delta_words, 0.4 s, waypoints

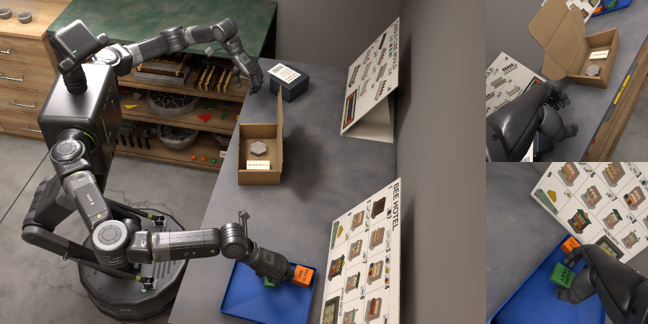R 61 1227 650, 0 100 0, 100 0 -9, 52, tips 15 14 124, 24 82 125, 6 81 125, -10 40 66, -21 39 59. L -11 1115 1350, 0 100 0, -75 0 67, 44, tips 15 -17 124, 21 -76 126, 4 -77 125, -12 -77 122, -28 -79 109. Base. Camera 1250, -1 75 66, 100 2 0

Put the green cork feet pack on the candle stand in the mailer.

R down 4 tipaway 0 close 5t500503500i500495501m500496500r500500501l500500500 L right 0 open 1t500500500i500500500m500500500r500500500l500500500 B500500500
